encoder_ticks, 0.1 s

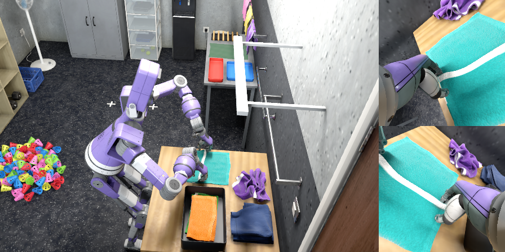R joints 88 37 -84 115 41 -84 83, 444 -70 817, -25 4 -97, 97 -7 -25, 31, tips 15 24 124, 21 70 125, 4 70 125, -12 70 121. L joints 119 46 -121 110 56 -52 75, 480 156 817, -25 0 -97, -96 9 25, 31, tips 15 -23 124, 21 -70 125, 4 -70 125, -12 -70 122. Torso joints 418. Base. Camera 391 -1412 2391, 0 75 -66, 100 2 2
3044,2474,1088,3360,2519,1087,2996,31,15,24,124,21,70,125,4,70,125,-12,70,121,3403,2568,667,3303,2681,1454,2907,31,15,-23,124,21,-70,125,4,-70,125,-12,-70,122,418,0,0,2048

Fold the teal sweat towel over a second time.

3044,2473,1085,3357,2499,1091,2998,30,15,24,124,20,70,126,4,69,125,-13,69,122,3397,2567,671,3302,2651,1453,2923,31,15,-24,124,21,-70,125,4,-70,125,-12,-70,122,418,0,0,2048
